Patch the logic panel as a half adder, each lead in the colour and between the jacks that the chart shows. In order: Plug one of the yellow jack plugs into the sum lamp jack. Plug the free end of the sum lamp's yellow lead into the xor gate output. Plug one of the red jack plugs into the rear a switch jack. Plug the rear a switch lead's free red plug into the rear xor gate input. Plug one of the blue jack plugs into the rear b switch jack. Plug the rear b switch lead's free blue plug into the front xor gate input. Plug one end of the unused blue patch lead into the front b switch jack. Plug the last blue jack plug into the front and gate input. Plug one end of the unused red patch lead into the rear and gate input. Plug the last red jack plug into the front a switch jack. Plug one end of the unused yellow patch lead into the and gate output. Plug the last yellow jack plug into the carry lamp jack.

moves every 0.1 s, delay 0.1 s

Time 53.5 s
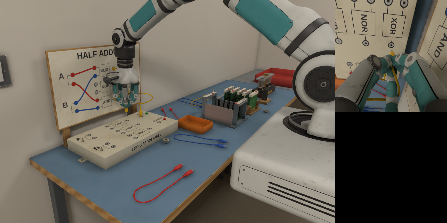C520 R463579487498600506493494600006t500495647i508501644m507512649r493512650l492501645e533473421

R497508493502500497500
R498510495502500498500
R501508500
hold
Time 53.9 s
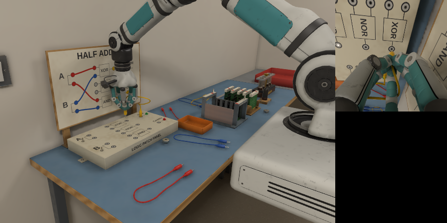C520 R462582485500600508493492599006t500495647i508501644m507512649r493512650l492501645e531474420

R502500501
hold
hold
R502501501
R502502501
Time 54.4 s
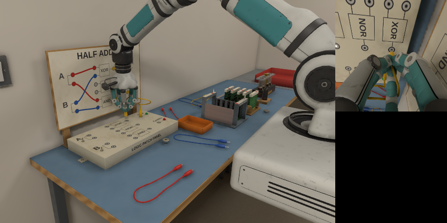C520 R462583486500600508493492599006t500495647i508501644m507512649r493512650l492501645e531474421

R502503502
R502503502
R503504502
R502504502
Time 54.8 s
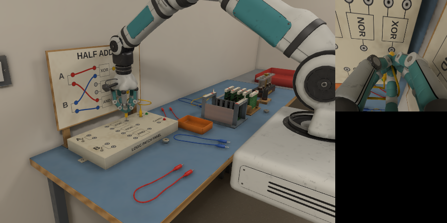C520 R463585487500600508493492599006t500495647i508501644m507512649r493512650l492501645e531475421

R502504500
R501503499
R501502499
hold
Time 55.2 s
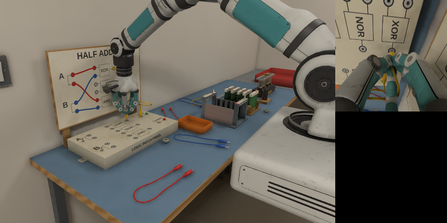C520 R463586487500600508493492599006t500495647i508501644m507512649r493512650l492501645e530476422

hold
R501503499r503491494
R502505499500500499500l514502490
R502508499r503491495
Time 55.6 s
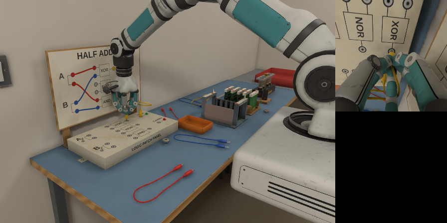C520 R463587487500600508493492599005t500495647i508501644m506512649r493511649l492501645e530476422

R501509499r503493496l513503490
R501510499m498492497r503493497
R502511499m497490496
hold
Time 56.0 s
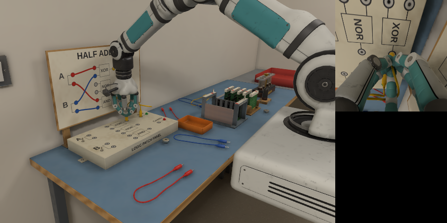C520 R463589487500600508493492599005t500495646i508501644m506512649r493511648l491501644e529477422

hold
R502505499
R502501499
R503498499
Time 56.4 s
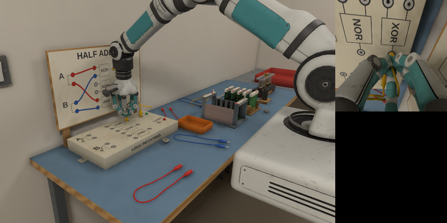C520 R463589487501600508493492599005t500495646i507501644m506512649r493511649l491501644e529477422

R503496499
R502496499
R502496499
hold
hold
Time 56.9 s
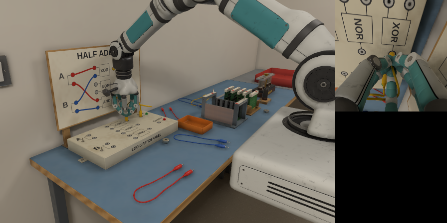C520 R463589487501600508493492599005t500495646i508501644m506512650r493511649l491501644e530477422

Rt500496500i502499499m505506501r495507501l496498499
Rt500487500i509497501m506508501r494508501l491497501
Rt500487500l491497501
Rt500486499i509496500m506508500r494508500l491496500
Rt500484499i510494502m507507500r494508500l492495502
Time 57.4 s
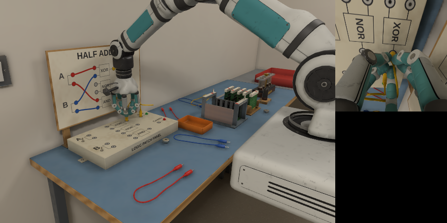C520 R463588486501600508493492599023t500484646i514499644m511519650r488517649l484498644e530477422

Rt500481500i507495502m506505499r495506499l495496502
Rt500477501i504497503m503502498r497503498
Rt500482501m501500497
Ri500499501l500499501
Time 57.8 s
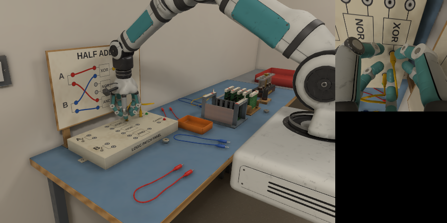C520 R463588486501600508493492599047t500461646i522494646m517524649r485521647l478494646e530477422

hold
hold
hold
R501493500
R501485500
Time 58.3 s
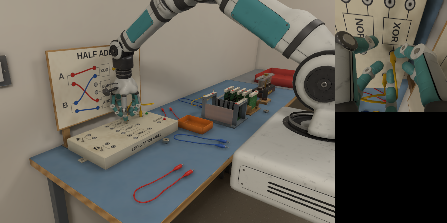C520 R463588486501600508493492599052t500453647i522493647m517523647r484521646l478493647e530476422

R501474500
R502466500
R502460500
R501460500
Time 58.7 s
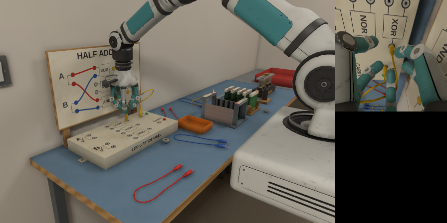C520 R463576487501600508493492599052t500453647i522493647m517523647r484522646l478493647e533471419

R501467500
R501478500
R501489500
hold
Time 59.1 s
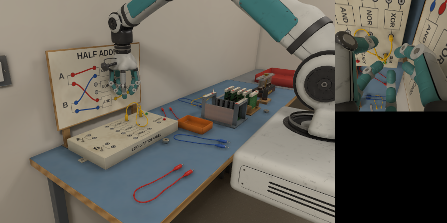C520 R463564487501600508493492599053t500453647i522493647m517523647r483522647l478493647e535468418

hold
hold
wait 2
R504500495500495500500
R507500489499488500500
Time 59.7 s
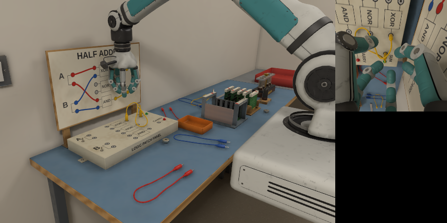C520 R463564486501600508492492599053t500453647i522493647m517524647r483523647l478493647e535467417

R510500480498479499500
R514500472497470498500
R519501463496461499500
R524501457496455499500
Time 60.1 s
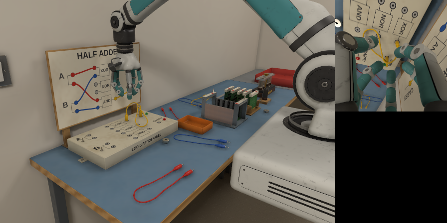C520 R468565477500600505457496590053t500453647i522493647m517524647r483523647l478493647e540460411

R529501453496453500500
R533500452496453501500
R536500451496454502500
R539499450497455503500
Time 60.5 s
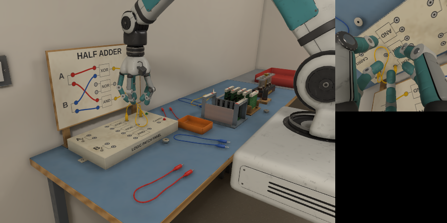C520 R480565457498600499410498543053t500453647i522493647m517523647r483523647l478493647e551449401

R540499449498456505500
R541499449499457505500
R541500450499457505500
R539502452499459505500
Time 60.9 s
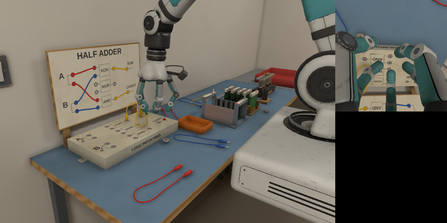C520 R497565435493600495402492480053t500453647i522493647m517523647r483523647l478493647e567440387

R534508459500465505500
R527516467500472504500
R518526478500481503500
R511533487500488502500
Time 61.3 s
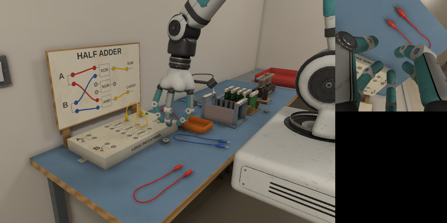C520 R510570418490599491423486437053t500453647i522493647m517523647r484523647l478493647e574438381

R505533495
R502530499
R501522501
R502513501500500500500
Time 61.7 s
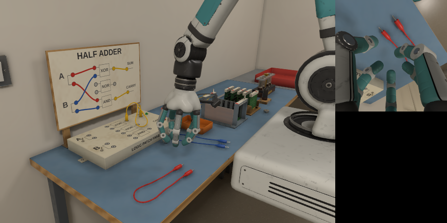C520 R511584416489599490428485432053t500453647i522493647m517523647r483523647l478493647e566440387

R502505500
hold
hold
hold
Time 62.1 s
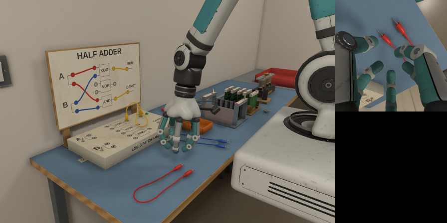C520 R511586416489599490428485432053t500453647i522493647m517523647r483523647l478493647e565441388

R500504500
R499510499500499500500
R498518497
R497524496500498500500
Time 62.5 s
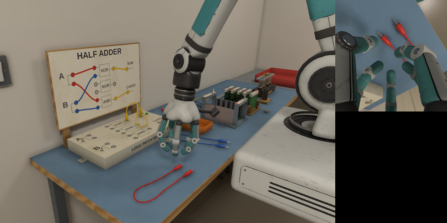C520 R511591415489599490429485431053t500453647i522493647m517523647r483523647l478493647e561442391

R497525496500498500500
R498523497500498500500
R499517498
R500511498
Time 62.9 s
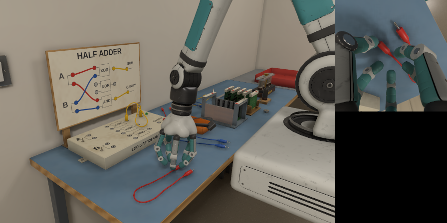C520 R509601414490599489430485430053t500453647i522493647m517523647r483523647l478493647e552447396

R501506499500500501500
R501503500
hold
hold
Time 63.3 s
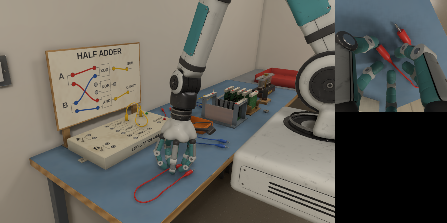C520 R509603414490599489431485430053t500454646i522493647m517523647r483523647l478493647e550448397

R501500499t500499500
hold
Rt500499500
hold
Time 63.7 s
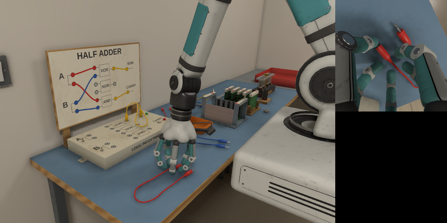C520 R509603414490599489431485430053t500453646i522493647m517523647r483523647l478493647e550448397

Rl502500500
Rt500500501i491503500l509503500
Rl509503500
Ri491503500l509503500
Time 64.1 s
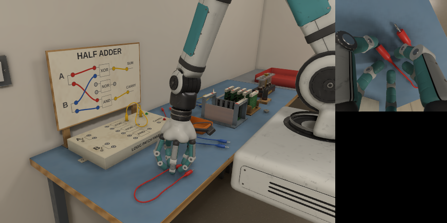C520 R509603414490599489431485430053t500453647i517495647m517523647r483523647l484495647e550448397

Rt500501501i489503498l510503498
Ri492503498
Rt500500499
Ri493502497l506502498
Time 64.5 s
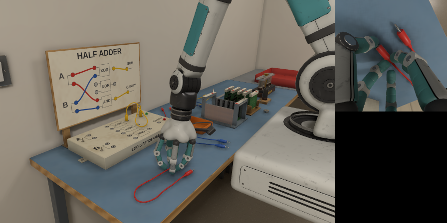C520 R509603414490599490431485430052t500454647i510497647m517523647r483523647l490497647e550448397

Rt500499498i490503495l509503496
R501500500t500498499i487504494l512503494
Ri485504492l515503492
Rt500499501i483503490l517502490
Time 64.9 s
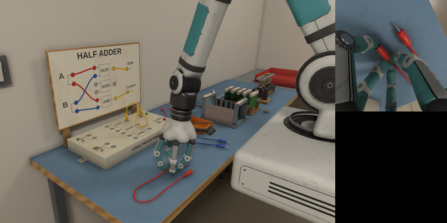C520 R509603414490599489431485430053t500453645i508499647m517523647r483523647l491499647e550448397

Rt500501502i482501489l519501488
hold
R501496500
R502490501i497499497l504498498
